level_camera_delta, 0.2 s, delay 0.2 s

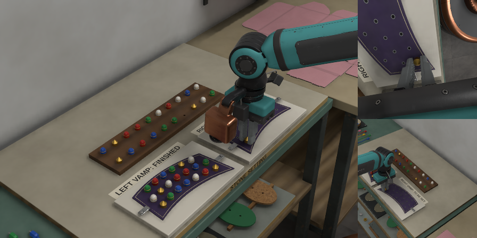R 145 799 1023, 1 100 0, 77 -1 -64, 13. Camera 1648, -2 59 81, 100 3 0

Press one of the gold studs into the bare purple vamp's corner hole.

R500501500500500500515
